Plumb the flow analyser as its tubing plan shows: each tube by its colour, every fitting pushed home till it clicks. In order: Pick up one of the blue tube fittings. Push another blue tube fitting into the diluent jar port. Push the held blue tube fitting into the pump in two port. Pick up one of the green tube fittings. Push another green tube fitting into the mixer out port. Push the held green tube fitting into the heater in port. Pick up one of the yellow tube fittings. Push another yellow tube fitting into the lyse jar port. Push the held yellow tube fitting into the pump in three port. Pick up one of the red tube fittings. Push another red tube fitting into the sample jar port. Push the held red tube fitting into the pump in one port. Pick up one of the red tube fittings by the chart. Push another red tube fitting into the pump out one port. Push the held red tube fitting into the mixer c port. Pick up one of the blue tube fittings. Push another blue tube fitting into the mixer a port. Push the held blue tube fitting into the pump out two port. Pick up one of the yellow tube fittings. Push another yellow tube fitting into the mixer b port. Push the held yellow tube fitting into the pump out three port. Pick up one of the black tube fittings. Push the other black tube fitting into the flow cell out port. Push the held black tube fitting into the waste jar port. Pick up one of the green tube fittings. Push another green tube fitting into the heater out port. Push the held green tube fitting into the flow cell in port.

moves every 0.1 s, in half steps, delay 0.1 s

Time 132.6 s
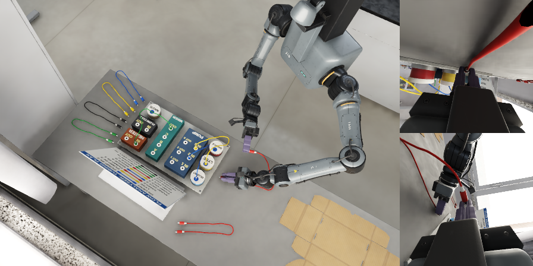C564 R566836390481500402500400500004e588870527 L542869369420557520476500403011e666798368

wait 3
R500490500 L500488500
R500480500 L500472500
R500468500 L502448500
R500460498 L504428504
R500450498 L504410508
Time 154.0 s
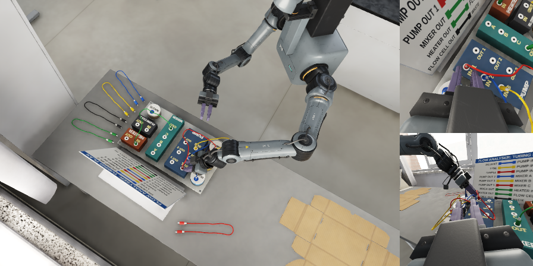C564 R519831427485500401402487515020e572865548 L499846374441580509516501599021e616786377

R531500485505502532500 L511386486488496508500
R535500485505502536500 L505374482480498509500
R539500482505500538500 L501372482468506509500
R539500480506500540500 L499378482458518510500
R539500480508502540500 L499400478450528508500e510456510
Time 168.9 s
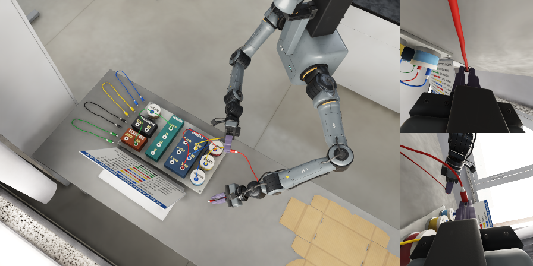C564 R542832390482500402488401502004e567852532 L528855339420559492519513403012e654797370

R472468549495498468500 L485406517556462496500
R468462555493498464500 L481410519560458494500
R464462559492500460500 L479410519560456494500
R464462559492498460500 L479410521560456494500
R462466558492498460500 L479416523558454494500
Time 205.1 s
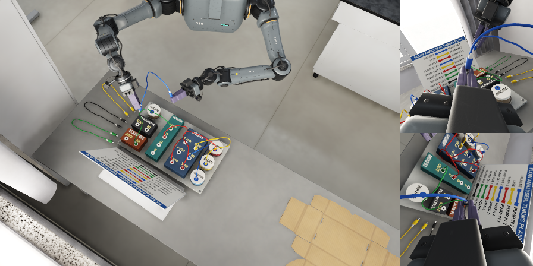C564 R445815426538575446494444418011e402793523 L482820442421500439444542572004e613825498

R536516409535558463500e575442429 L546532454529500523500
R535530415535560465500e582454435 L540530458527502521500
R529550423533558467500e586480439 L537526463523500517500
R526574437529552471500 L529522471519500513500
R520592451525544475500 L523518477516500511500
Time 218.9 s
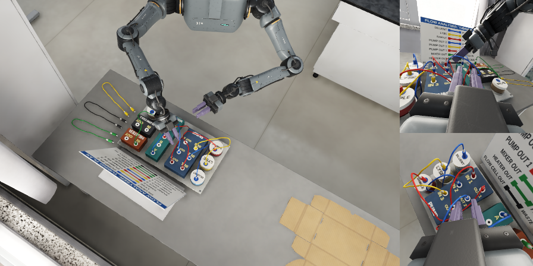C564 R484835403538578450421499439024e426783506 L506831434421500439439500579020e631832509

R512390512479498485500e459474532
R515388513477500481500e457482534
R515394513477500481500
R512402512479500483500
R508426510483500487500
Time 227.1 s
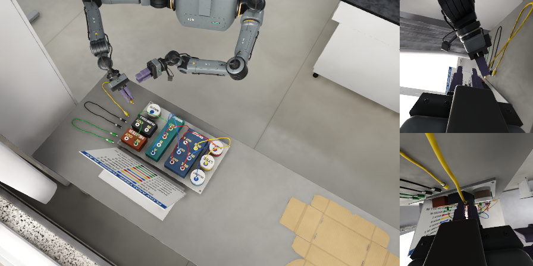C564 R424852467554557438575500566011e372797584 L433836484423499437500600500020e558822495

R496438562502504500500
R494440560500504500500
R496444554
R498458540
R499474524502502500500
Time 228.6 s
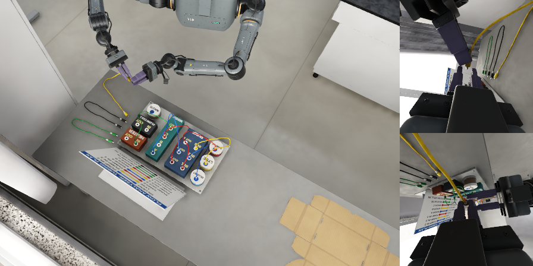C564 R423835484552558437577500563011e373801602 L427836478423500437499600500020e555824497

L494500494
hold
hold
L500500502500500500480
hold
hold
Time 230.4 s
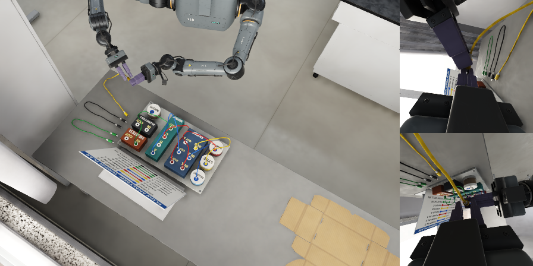C564 R423835484552558437577500563021e373801602 L426836477423500437500600500004e554824497

R496496504
R490490510e504510512
R482486513e502512512
R474484509
R467492487
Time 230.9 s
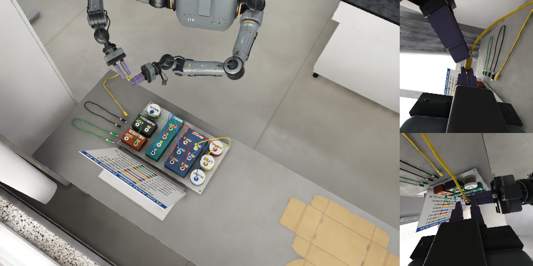C564 R419832486552558437577500563021e373803604 L426836477423500437500600500004e554824497

R462508457500498500500
R464522437
R465534429
R472550437500498500500
R482568451
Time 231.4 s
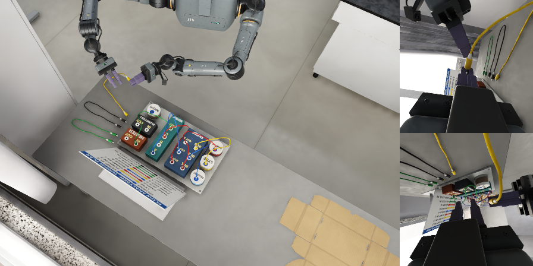C564 R410839470553558438576500565021e371798590 L426836477423500437500600500004e554824497

R489580464
R493584476
R495572482498500500500
R498552488
R500530494500500500500
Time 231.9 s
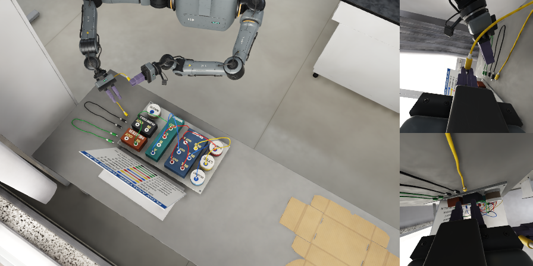C564 R408859463554557438575500566021e372798581 L426836477423500437500600500004e554824497

hold
hold
hold
R506502492
R515508481
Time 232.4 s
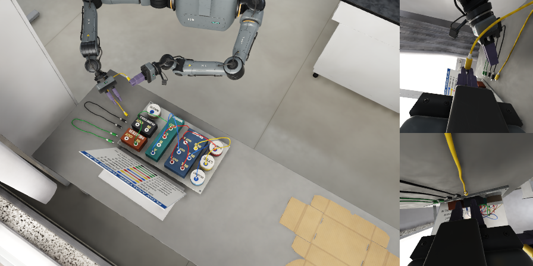C564 R408860463554557438576500565021e372798580 L426836477423500437500600501004e554824497

R527514469e505492464
R533518463500502500500e504492456
R531520463e506494456
R525524471e509502462
R517522481
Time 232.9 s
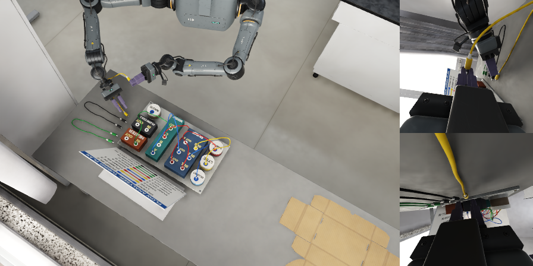C564 R416865454553557438576500565021e374797569 L426836477423500437500600500004e554824497

R508522490
R502514496
R502506498
R500502500
hold
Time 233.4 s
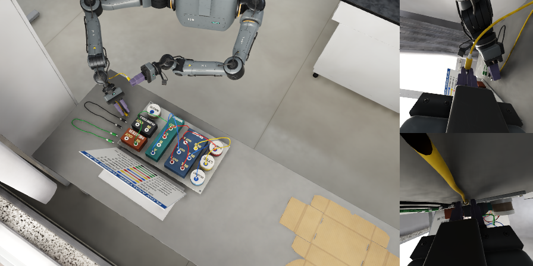C564 R417869452553557438576500565021e374798566 L426836477423500437500600500004e554824497

R500500500500500500479
R500500500
hold
hold
hold
hold
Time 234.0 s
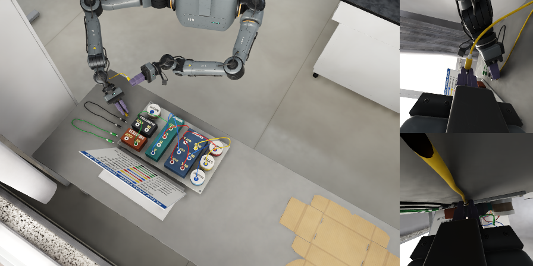C564 R417869452553557438576500565012e374798566 L426836477423500437500600500004e554824497

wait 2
R500486500500502500500 L508494496504500502500
R500468500502504498500 L516488491508500506500
R504446498510508492500 L524486487510500508500e530500493
R506430496517514485500 L527484485512502510500e536500491
R508416490525524477500 L535476479517502515500e546506492
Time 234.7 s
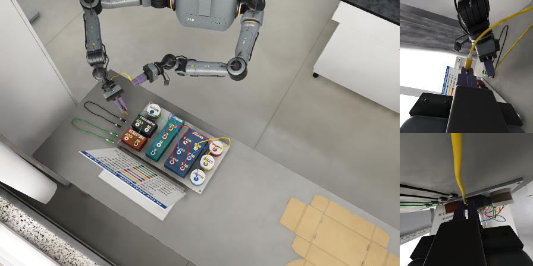C564 R418858452552558438580491559012e374796569 L431833475422501437494599508004e560824495

R512414488533534471500 L543472476521500517500e552510494
R515412483537540467500 L551468472525500519500e560512496
R517416483541542464500 L557464470527502521500e568514497
R517418483543546462500 L561462468527502523500e570514501
R517418481543548462500 L563462466527500523500e568512503
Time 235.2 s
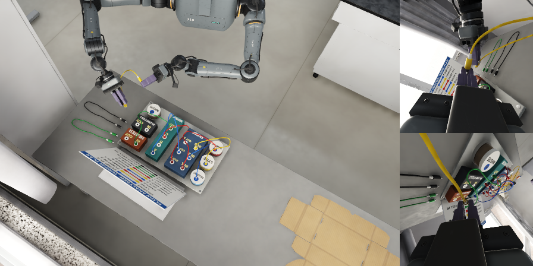C564 R422834448549564440585449515012e375788565 L445824467422500438476592531004e577828495

R517418481541548462500 L561464466529500523500e566510505
R519422481541548462500 L561468466529502523500e562510510
R525436475541550464500 L561474464529502523500e560510512
R533452467541550464500 L558486460529500523500e557512514
R542472458539552464500 L558494458529500523500e553512516
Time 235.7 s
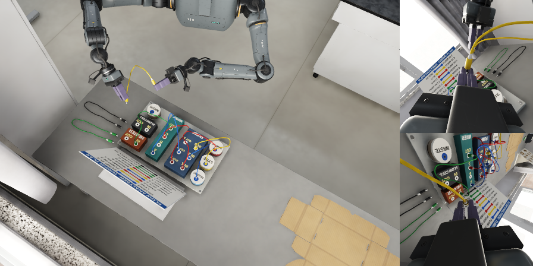C564 R428815441545570444555429456012e381780553 L462816457421500438457572555004e595831497

R550488450537552467500 L556500458529502523500e551510518
R556504444537552467500 L556512454529502523500e547512520
R560510440537554467500 L556522452529500523500e543516522
R562510440537556467500 L554528450529500523500e539516523
R560510440535556469500 L554530450529500523500e535514521
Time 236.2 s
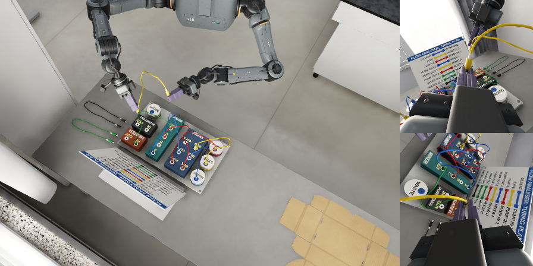C564 R444815426541575448499444417012e396776533 L478820444421500439445543572004e607835503

R558514442535556469500 L554532450529502521500
R558518444535558469500 L550530452527502521500
R552532450533558471500 L546526456525500519500
R542548456531556471500 L541526462523500517500
R533572467529552473500 L533520471519500513500
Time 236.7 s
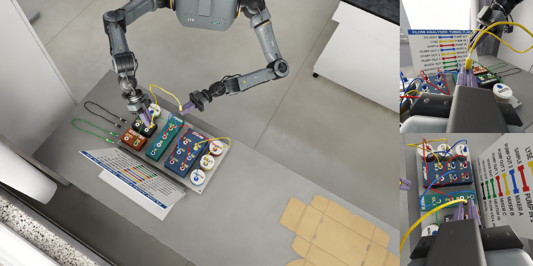C564 R458823411537580452441481422012e416779516 L491828431420500440440512579004e614838508

R525588475525544479500 L525516475514500511500
R517590483515532485500 L521512479510500510500
R512582488510522492500 L515510485508500506500
R504562494506510496500 L508506494
R502540498
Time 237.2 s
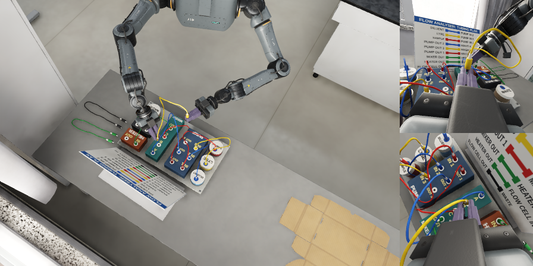C564 R463845406535582455420500439012e423791510 L497831427420500440440500580004e616839509

R500518500 L500500500500500502500
hold
hold
R500500500
hold
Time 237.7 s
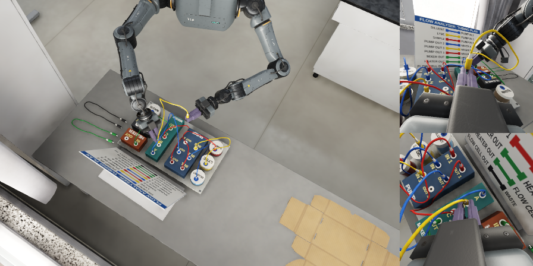C564 R463848406535582455421500439012e423792510 L497831427420500440440500580004e616839510

hold
R500510500
R500522498
R498526498498502500500
R500524498
R500522500
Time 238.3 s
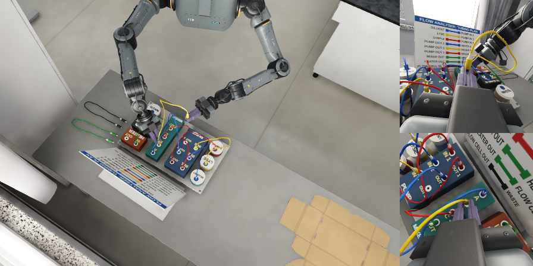C564 R463852406534582454420500440012e422795510 L497831427420500440440500580004e616839510

R498516500e498500504
R498512500
R496514502
R494520504 L500500500
R494524504
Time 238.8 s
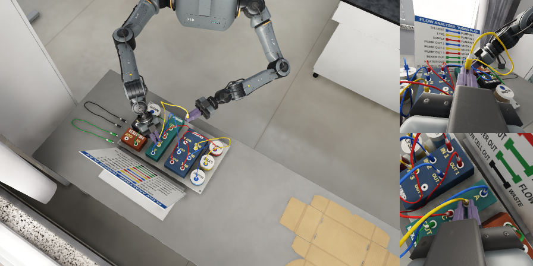C564 R463855406535581453420500439012e421796511 L497831426420500440440500580004e616839510

R494526506
R494530506
hold
hold
hold
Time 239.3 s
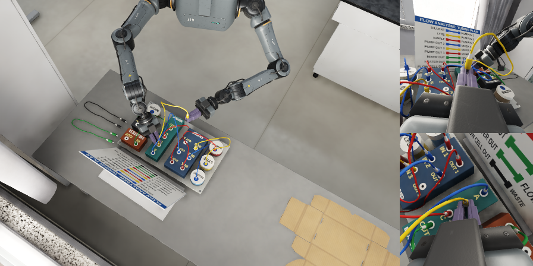C564 R463857406536580452421500439012e420798512 L497831426420500440440500580004e616839510

hold
R496510502502500502500
R498502500500500500512
R500500500
hold
hold
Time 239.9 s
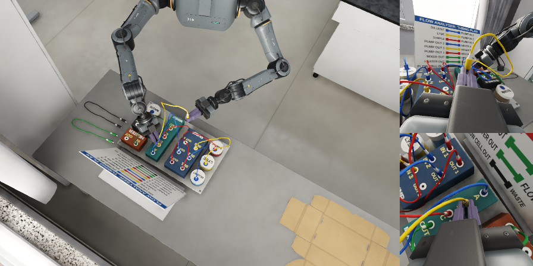C564 R463857406536580452421500439012e420798512 L497831427420500440440500580004e616839510

hold
hold
R500498500
R496490504
R492480508
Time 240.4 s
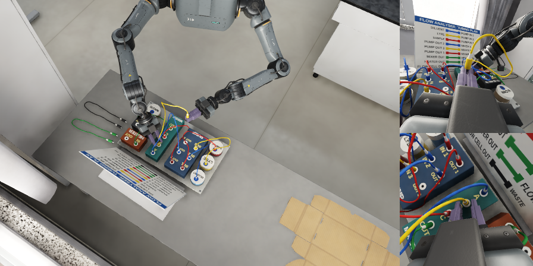C564 R463856406536580453421500439024e419797512 L497831427420500440440500580004e616839510

R489464516
R491448524
R499430528
R513422532
R531416531502500502500
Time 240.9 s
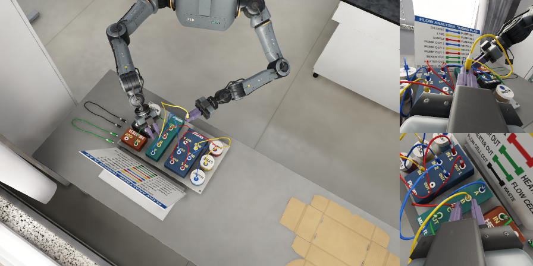C564 R461842412536580452420500439024e413791516 L497831427420500440440500580004e616839510

R541414530 L500500500
R549412532502500500500e512448502
R549418536504500500500
R556428544e514450503
R562444550e506456508
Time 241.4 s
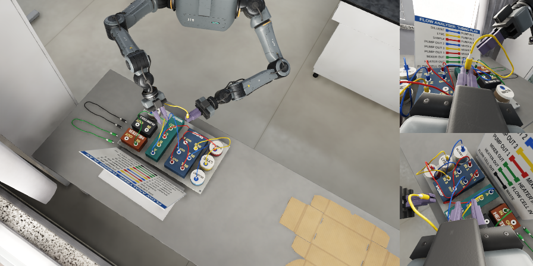C564 R474819422535581454420500440024e415778517 L497831427420500440440500580004e616839510

R566464555e502462510
R566480553e504468508
R556498538
R543510518
R528516503
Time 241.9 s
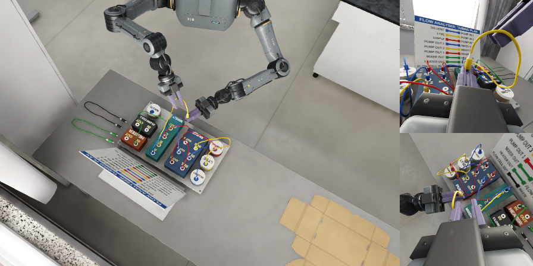C564 R490813434535582454420500440024e417772518 L497831427420500440440500580004e616839510

R516516495
R506512496
hold
hold
hold
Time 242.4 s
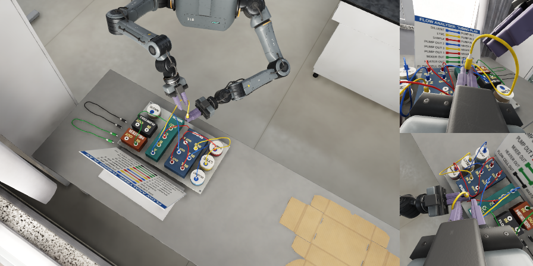C564 R493815434535582454420500440024e418773517 L497831427420500440440500580004e616839510

R502508494500500502500
R506516490
R511526486
R513530483
R511530486
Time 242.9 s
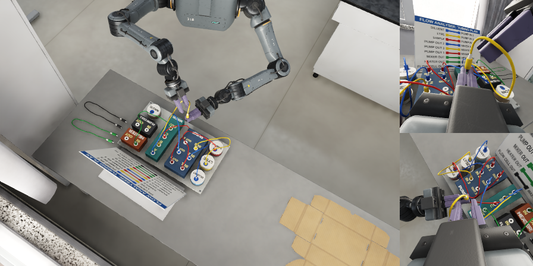C564 R495820431534582454420500440024e421775514 L497831427420500440440500580004e616839510

R510524488500498500500
R508516490
R506510494500500500500
hold
hold
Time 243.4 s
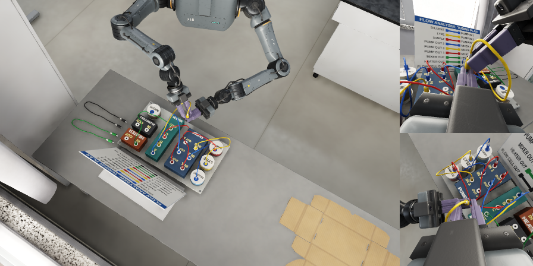C564 R497824429535582454421500439024e423777513 L497831427420500440440500580004e616839510

R498500500500500500476
hold
hold
hold
hold
hold
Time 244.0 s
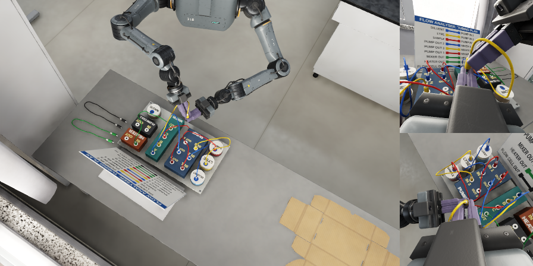C564 R497824429535582454421500439011e423777513 L497831427420500440440500580004e616839510

hold
hold
L500500500500500500516
hold
hold
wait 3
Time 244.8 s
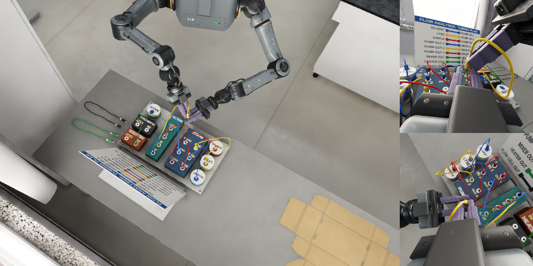C564 R497824429535582455421500439011e423777513 L497831427420500440440500580020e616839510

R500498498 L504500504
R500492498 L512500510
R500492490 L527500519
R499502474 L541500530
R498520454 L549500536e553488530
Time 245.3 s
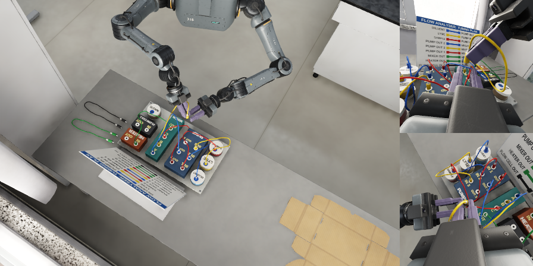C564 R496824426535582455421500439011e425777512 L502831431420500440440500580020e622839513

R496542438 L552500538e555484532
R496556438 L543500532
R494564448 L529500523
R495566462 L515500513
R497564478e512530492
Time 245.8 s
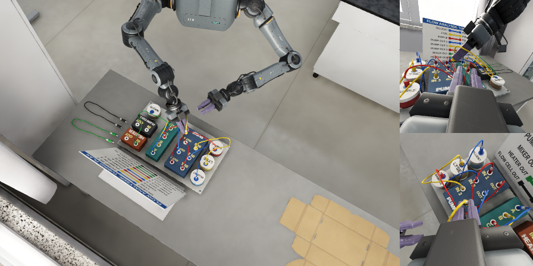C564 R495839411535582455421500439011e435784507 L512831438420500440440500580020e632836520

R498554490e502522496 L500500500
R498536498
R500520500
R500508500
hold
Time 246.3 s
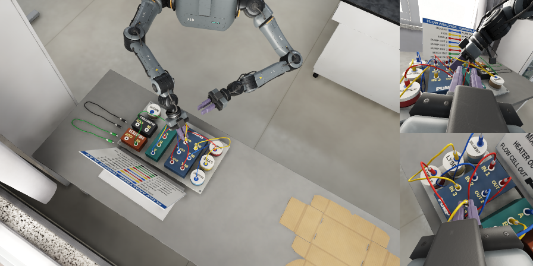C564 R495848410535582455421500439011e435788507 L512831439420500440440500580020e632836520

hold
hold
hold
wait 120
R504502502
R508506504
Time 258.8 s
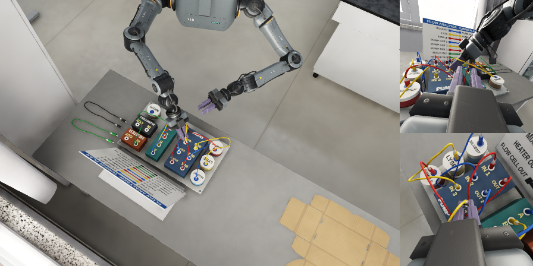C564 R495848410535582454421500439011e435788507 L512831438420500440440500580020e632836520

R508514504
R504520504
R502522502
R500520500
R496512498
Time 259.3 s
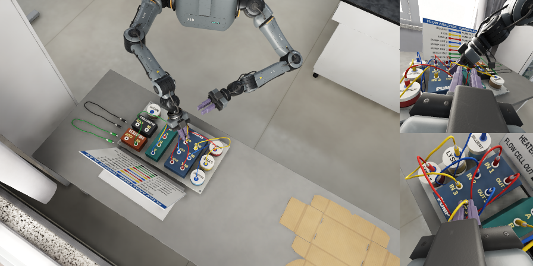C564 R497853411535582455421500439011e435791506 L512831438420500440440500580020e632836520

R492504494
R492500494
R496502498
R498506500
R498512500
